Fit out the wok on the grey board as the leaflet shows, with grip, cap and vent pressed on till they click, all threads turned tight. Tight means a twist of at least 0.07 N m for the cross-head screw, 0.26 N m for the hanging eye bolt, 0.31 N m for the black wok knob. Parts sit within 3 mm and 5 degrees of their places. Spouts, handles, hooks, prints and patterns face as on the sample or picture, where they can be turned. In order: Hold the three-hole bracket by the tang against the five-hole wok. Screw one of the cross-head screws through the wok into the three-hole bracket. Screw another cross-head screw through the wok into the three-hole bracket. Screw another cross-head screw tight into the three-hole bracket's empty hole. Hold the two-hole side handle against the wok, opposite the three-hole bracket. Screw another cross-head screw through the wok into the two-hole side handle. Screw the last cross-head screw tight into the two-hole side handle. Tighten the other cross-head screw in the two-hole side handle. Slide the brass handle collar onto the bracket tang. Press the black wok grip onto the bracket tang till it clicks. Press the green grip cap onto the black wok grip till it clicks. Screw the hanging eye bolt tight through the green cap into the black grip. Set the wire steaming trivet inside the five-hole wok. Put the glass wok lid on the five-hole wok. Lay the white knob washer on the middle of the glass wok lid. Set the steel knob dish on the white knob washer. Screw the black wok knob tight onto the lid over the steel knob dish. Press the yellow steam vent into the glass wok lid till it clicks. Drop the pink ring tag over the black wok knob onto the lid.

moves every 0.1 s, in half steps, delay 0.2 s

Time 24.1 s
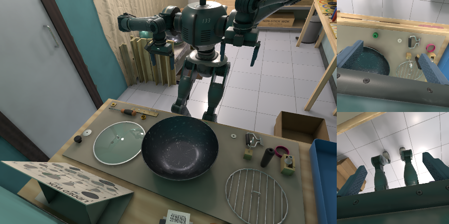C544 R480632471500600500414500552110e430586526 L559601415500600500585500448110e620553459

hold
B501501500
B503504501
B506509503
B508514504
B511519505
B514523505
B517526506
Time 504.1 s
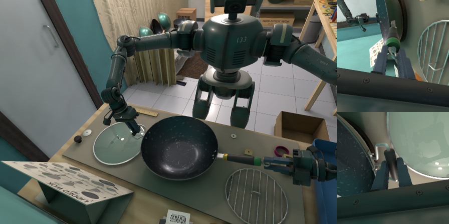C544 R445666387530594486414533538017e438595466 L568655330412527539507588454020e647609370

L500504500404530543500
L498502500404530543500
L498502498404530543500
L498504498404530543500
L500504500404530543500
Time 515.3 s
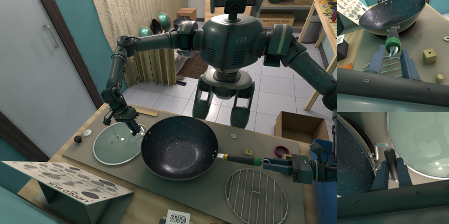C544 R445666387530594486414533538017e438595466 L568655330412528539548540579032e649627375

L500500498596468457500
L500502500596470455500e500482496
L500502500596470455500
L500500498596468457500
L500500498596468457500
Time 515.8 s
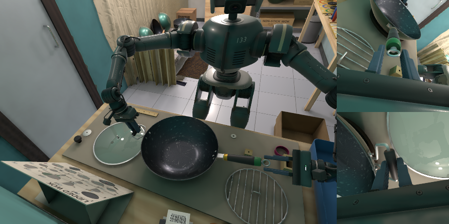C544 R445666387530594486414533538017e438595466 L568655330413528540521447582032e649623374

L500500500596470457500
L498500500596470457500
L500502498596470455500e497480494
L500500498596470457500
L500500498594470457500
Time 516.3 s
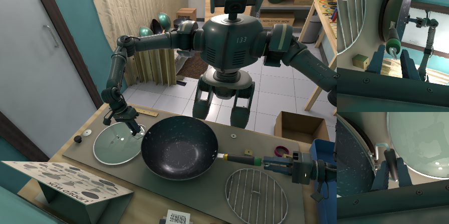C544 R445666387530594486414533538017e438595466 L568655330412527540475404509032e649620373

L500502500583474461500
L500500498566480470500
L500502500538488482500
hold
hold
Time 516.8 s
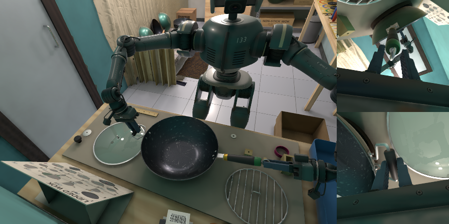C544 R445666387530594486414533538017e438595466 L568655330412526540453436439032e648617372

L500500498500500500500
hold
L498500500500500500497
L498502500
L500502498500500500497
hold
L500500500500500500497
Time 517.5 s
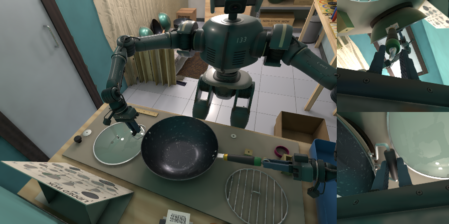C544 R445666387530594486414533538017e438595466 L568655330412526540453438437029e648616372

hold
L500500500500500500497
hold
L500502498500500500497
hold
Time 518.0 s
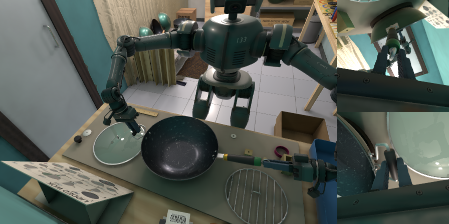C544 R445666387530594486414533538017e438595466 L568655330412526540453438437020e649616372

L498502500500500500497
L498500500
L500500500500500500497
hold
L500500498500500500497
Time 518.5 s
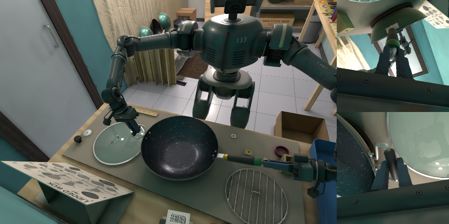C544 R445666387530594486414533538017e438595466 L568655330412526540453438437014e648616372

hold
L500500500500500500497
hold
hold
hold
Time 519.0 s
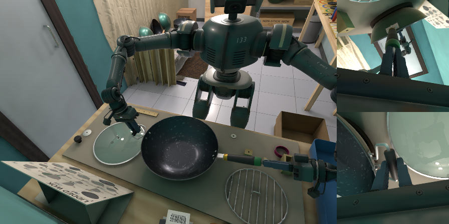C544 R445666387530594486414533538017e438595466 L568655330412526540453438437004e649616372

hold
L498502498500500500507
L498502498498500502500
L500500498483506508500
L500500500466510514500
L500502500451514522500
L500502500445518526500
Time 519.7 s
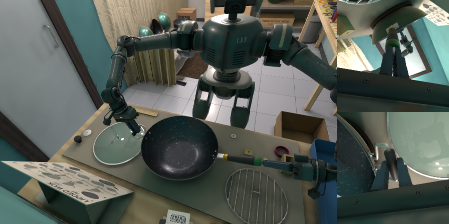C544 R445666387530594486414533538017e438595466 L568655330412527540454431444004e648617372

L498502498447518524500
L498502500457514519500e500502502
L500502500477508511500
L500502500492502503500
hold
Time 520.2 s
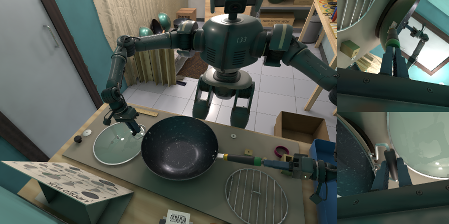C544 R445666387530594486414533538017e438595466 L568655330412527540465408485004e648619372

L500502500500500500500
hold
L498502500496502502500
L498502500479506510500
L498502500457514519500
L498502500436520529500
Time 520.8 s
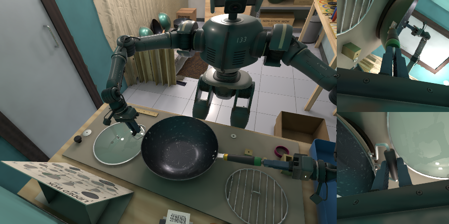C544 R445666387530594486414533538017e438595466 L568655330412527540467406490004e649619372

L500502500424524533500
L500502500419526537500
L500504500421526535500e500506502
L498504500430522532500
L498504500443518525500
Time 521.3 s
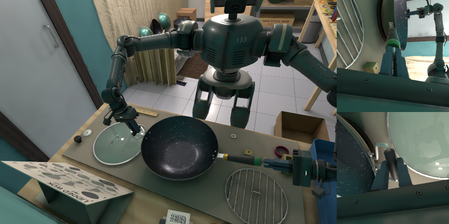C544 R445666387530594486414533538017e438595466 L568655330412527540497415552004e649621373

L498504498468510514500
L500504498489504505500
hold
hold
L500504500479506510500
